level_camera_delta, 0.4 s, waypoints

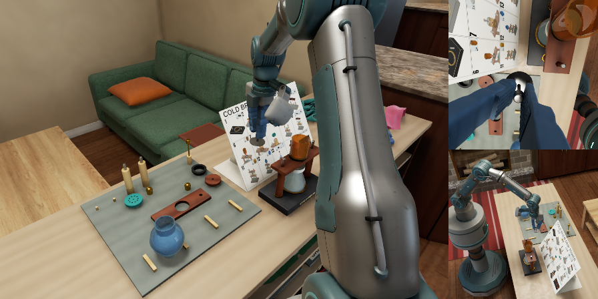R 109 460 766, -1 100 0, 48 0 -88, 12. Base. Camera 713, 0 56 83, 100 0 0

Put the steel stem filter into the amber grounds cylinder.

R630464511496505499495 B500500500
